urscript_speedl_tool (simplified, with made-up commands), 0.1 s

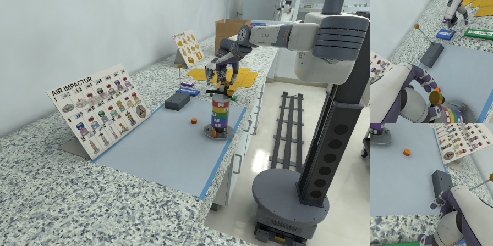R 166 454 1291, 0 100 0, -82 0 -57, 37, tips 15 11 125, 15 82 125, 6 44 74, -10 40 66, -21 39 60. L 183 329 953, 0 100 0, 60 -1 -80, 31, tips 15 -24 124, 24 -70 125, 7 -71 126, -10 -40 66, -21 -39 60. Base. Camera 567, 0 49 87, 100 0 0

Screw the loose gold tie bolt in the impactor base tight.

right: speedl(in_tool([0.000, 0.000, 0.000, 0.00, 0.00, 0.00]), a=5)
right: rq_move(157)
right: set_thumb([0.000, 0.000, 0.000])
right: set_index([0.000, 0.000, 0.000])
right: set_middle([0.000, 0.000, 0.000])
right: set_ring([0.000, 0.000, 0.000])
right: set_little([0.000, 0.000, 0.000])
left: speedl(in_tool([-0.004, 0.000, -0.006, 0.03, -0.01, -1.55]), a=5)
left: rq_move(172)
left: set_thumb([0.000, 0.000, 0.000])
left: set_index([0.000, 0.000, 0.000])
left: set_middle([0.000, 0.000, 0.000])
left: set_ring([0.000, 0.000, 0.000])
left: set_little([0.000, 0.000, 0.000])
set_base([0.000, 0.000, 0.00])
